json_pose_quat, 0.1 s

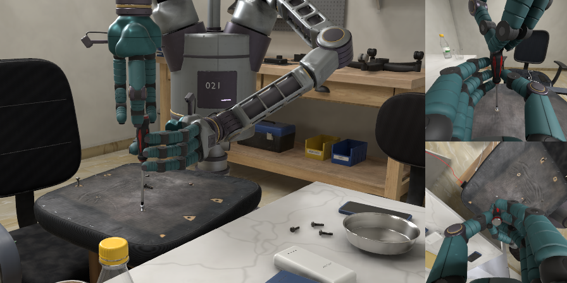R 836 -258 218, 0 0 -100, -99 -10 0, 21, tips 0 -24 231, 37 10 233, 0 26 234, -37 17 234. L 827 -239 123, 74 -67 -1, -67 -74 0, 18, tips 0 26 232, 37 -26 234, 0 -21 235, -37 -14 235. Camera 2074 -178 461, -97 8 -25, 8 100 1
{"right": {"position": [0.836, -0.258, 0.218], "rotation": [0.002, -0.743, 0.669, 0.000], "gripper": 0.021, "thumb": [0.000, -0.024, 0.231], "index": [0.037, 0.010, 0.233], "middle": [0.000, 0.026, 0.234], "ring": [-0.037, 0.017, 0.234]}, "left": {"position": [0.827, -0.239, 0.123], "rotation": [0.252, 0.663, -0.254, 0.658], "gripper": 0.018, "thumb": [0.000, 0.026, 0.232], "index": [0.037, -0.026, 0.234], "middle": [0.000, -0.021, 0.235], "ring": [-0.037, -0.014, 0.235]}}

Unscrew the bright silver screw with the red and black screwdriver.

{"right": {"position": [0.837, -0.258, 0.216], "gripper": 0.006, "thumb": [0.000, -0.017, 0.229], "index": [0.037, 0.009, 0.232], "middle": [0.000, 0.021, 0.233], "ring": [-0.037, 0.011, 0.233]}, "left": {"position": [0.828, -0.238, 0.123], "rotation": [0.251, 0.663, -0.254, 0.658], "gripper": 0.003, "thumb": [0.000, 0.021, 0.230], "index": [0.037, -0.023, 0.234], "middle": [0.000, -0.019, 0.234], "ring": [-0.037, -0.013, 0.234]}}
